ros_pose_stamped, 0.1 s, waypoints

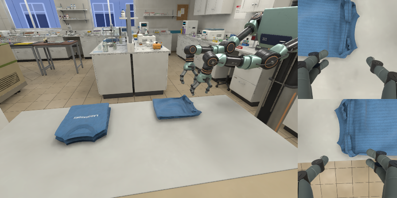R 652 -91 982, 0 21 -98, 100 1 0, 80, tips 0 -49 146, 12 48 147, -12 47 146. L 650 101 982, 0 -21 -98, -100 0 0, 80, tips 0 49 146, 12 -48 147, -12 -48 147. Base. Camera 1102 918 1412, -12 -87 -48, -99 14 -1
right_pose: {position: {x: 0.6517, y: -0.0909, z: 0.9817}, orientation: {x: -0.701, y: -0.705, z: -0.075, w: 0.072}}
right_gripper: {position: 0.0796}
right_thumb: {thumb_x: 0.0000, thumb_y: -0.0491, thumb_z: 0.1456}
right_index: {index_x: 0.0115, index_y: 0.0476, index_z: 0.1467}
right_middle: {middle_x: -0.0115, middle_y: 0.0475, middle_z: 0.1465}
left_pose: {position: {x: 0.6504, y: 0.1007, z: 0.9824}, orientation: {x: 0.703, y: -0.703, z: 0.075, w: 0.073}}
left_gripper: {position: 0.0799}
left_thumb: {thumb_x: 0.0000, thumb_y: 0.0492, thumb_z: 0.1456}
left_index: {index_x: 0.0115, index_y: -0.0476, index_z: 0.1468}
left_middle: {middle_x: -0.0115, middle_y: -0.0480, middle_z: 0.1469}
base: {forward: 0.0000, left: 0.0000, turn_left: 0.000}

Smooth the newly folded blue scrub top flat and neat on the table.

right_pose: {position: {x: 0.6511, y: -0.0910, z: 0.9515}, orientation: {x: -0.704, y: -0.702, z: -0.075, w: 0.077}}
right_gripper: {position: 0.0794}
right_thumb: {thumb_x: 0.0000, thumb_y: -0.0494, thumb_z: 0.1456}
right_index: {index_x: 0.0115, index_y: 0.0479, index_z: 0.1467}
right_middle: {middle_x: -0.0115, middle_y: 0.0479, middle_z: 0.1465}
left_pose: {position: {x: 0.6505, y: 0.1006, z: 0.9523}, orientation: {x: 0.703, y: -0.703, z: 0.075, w: 0.073}}
left_gripper: {position: 0.0798}
left_thumb: {thumb_x: 0.0000, thumb_y: 0.0494, thumb_z: 0.1456}
left_index: {index_x: 0.0115, index_y: -0.0482, index_z: 0.1468}
left_middle: {middle_x: -0.0115, middle_y: -0.0484, middle_z: 0.1469}
base: {forward: 0.0003, left: 0.0000, turn_left: 0.000}
